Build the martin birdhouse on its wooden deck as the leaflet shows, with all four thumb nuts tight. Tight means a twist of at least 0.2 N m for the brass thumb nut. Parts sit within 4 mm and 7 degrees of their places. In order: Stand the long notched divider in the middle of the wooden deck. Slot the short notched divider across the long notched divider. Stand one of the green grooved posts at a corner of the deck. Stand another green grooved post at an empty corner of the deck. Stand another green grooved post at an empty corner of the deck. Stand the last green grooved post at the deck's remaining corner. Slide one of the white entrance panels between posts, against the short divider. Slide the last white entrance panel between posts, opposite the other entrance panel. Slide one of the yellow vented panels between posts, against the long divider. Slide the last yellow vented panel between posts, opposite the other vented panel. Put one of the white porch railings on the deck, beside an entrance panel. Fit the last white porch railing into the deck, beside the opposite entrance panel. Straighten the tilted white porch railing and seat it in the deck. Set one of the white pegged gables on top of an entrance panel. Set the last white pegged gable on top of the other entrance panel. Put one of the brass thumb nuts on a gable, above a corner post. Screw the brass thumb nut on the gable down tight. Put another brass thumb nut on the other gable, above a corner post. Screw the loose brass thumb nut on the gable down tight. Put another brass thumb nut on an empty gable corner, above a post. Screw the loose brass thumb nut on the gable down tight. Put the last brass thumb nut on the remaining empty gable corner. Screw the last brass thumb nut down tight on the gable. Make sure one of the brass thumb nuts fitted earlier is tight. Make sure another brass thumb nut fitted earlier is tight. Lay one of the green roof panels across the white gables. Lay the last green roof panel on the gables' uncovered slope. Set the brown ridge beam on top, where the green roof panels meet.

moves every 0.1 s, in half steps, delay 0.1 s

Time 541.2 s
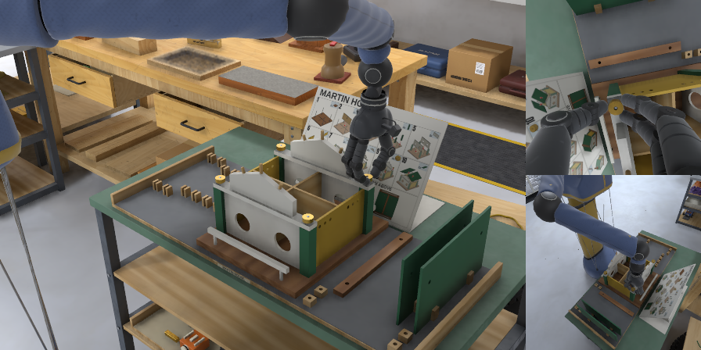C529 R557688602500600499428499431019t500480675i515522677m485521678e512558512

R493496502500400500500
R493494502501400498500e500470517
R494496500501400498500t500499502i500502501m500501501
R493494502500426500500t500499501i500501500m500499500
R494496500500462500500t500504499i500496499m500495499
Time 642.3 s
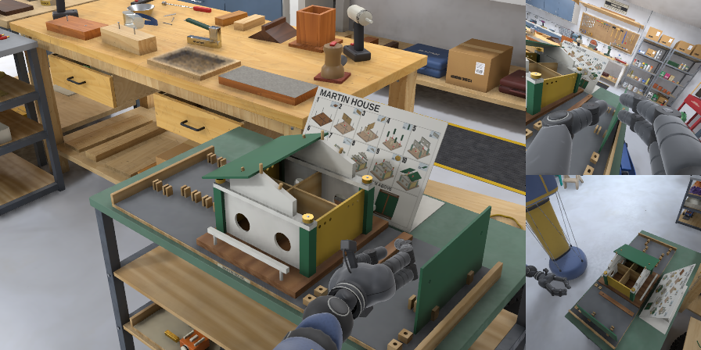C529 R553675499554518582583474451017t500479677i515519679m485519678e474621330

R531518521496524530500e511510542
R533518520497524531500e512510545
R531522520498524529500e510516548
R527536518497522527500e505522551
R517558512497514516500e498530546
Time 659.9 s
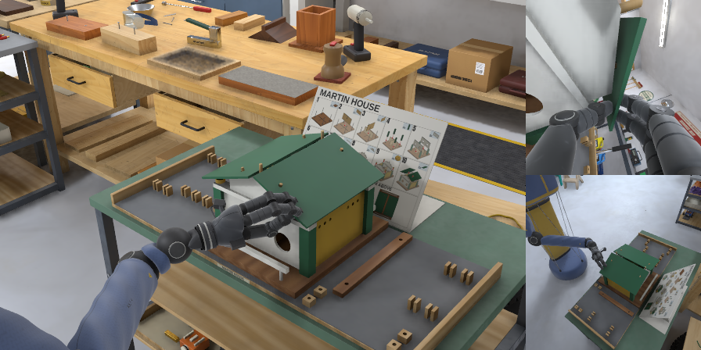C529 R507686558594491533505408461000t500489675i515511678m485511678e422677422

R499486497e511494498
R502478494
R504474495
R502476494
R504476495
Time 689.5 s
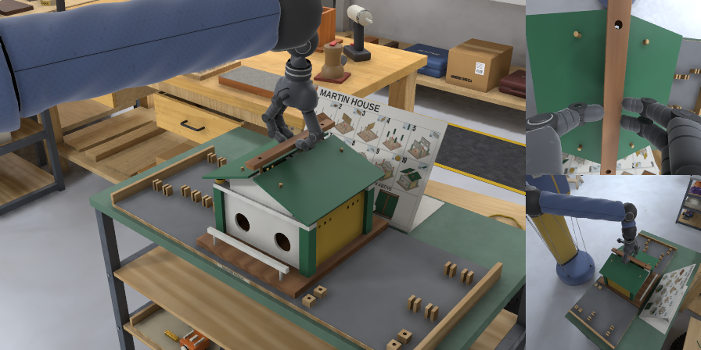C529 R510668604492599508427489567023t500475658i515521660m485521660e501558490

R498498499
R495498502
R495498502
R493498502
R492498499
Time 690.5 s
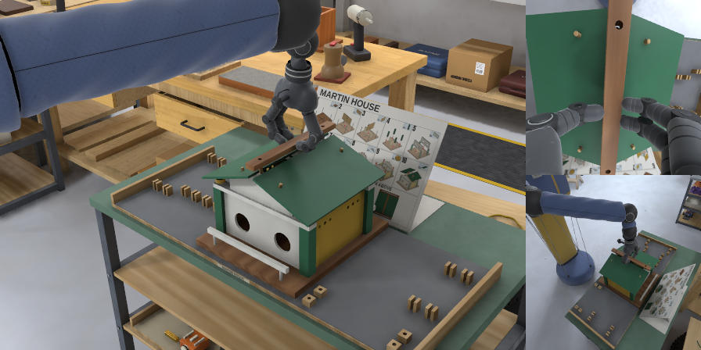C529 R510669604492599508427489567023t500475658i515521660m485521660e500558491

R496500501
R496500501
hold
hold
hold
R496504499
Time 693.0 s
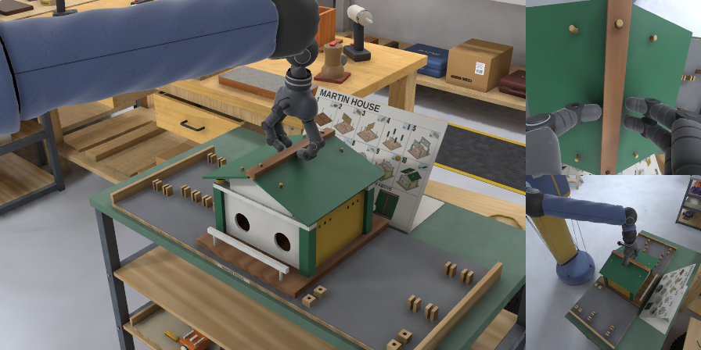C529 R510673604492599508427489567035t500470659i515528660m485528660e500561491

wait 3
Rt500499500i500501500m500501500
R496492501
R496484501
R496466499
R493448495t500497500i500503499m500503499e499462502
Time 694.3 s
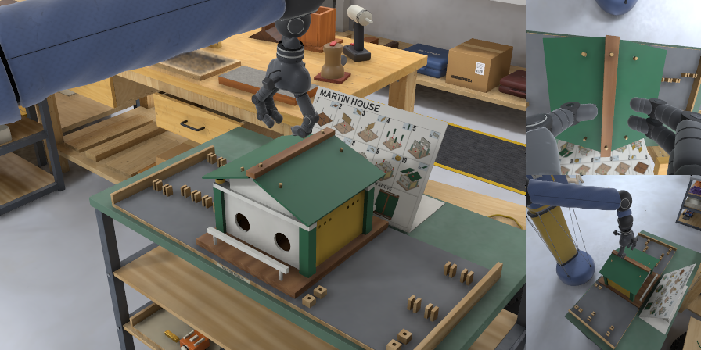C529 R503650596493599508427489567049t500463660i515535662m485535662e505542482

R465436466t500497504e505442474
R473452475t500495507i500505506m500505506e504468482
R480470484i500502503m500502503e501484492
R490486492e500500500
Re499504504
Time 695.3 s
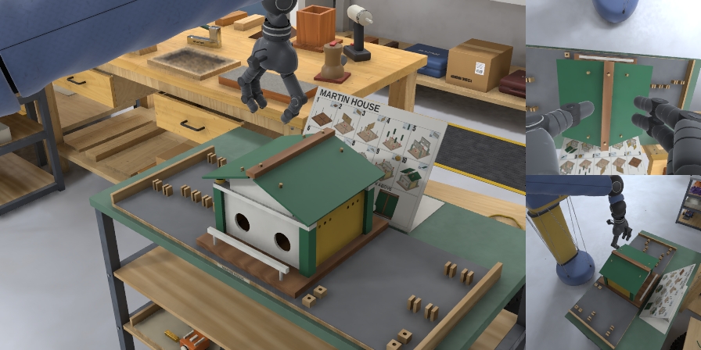C529 R498641591493599508427489567060t500458668i515541669m485541669e506531477

hold
hold
hold
hold
hold
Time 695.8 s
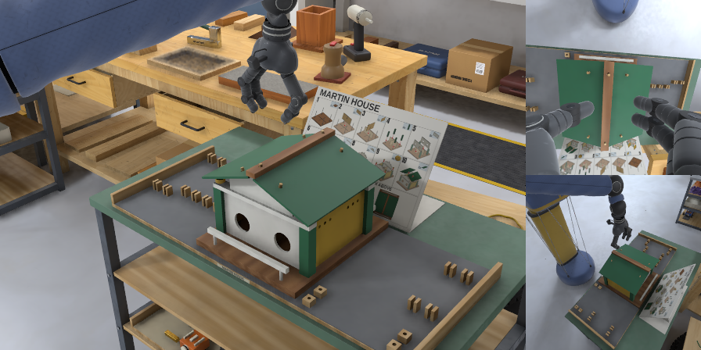C529 R498641591493599508427489567060t500458668i515541669m485541669e506531477

done
